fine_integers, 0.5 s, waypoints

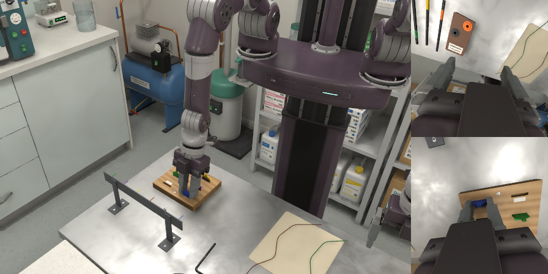R 455 -217 37, 21 -1 -98, -18 -98 -3, 29. L 495 312 145, 0 0 -100, 0 -100 0, 94. Base. Camera 1103 186 781, -71 -38 -59, -47 88 0
45530,-21657,3692,-31037,2893,-3304,2939,49505,31194,14487,31408,-1,-31,9400,0,0,0

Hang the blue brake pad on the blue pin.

46410,-20959,7493,-31053,2906,-3282,2659,49502,31181,14493,31411,0,-16,9400,1,-1,-1
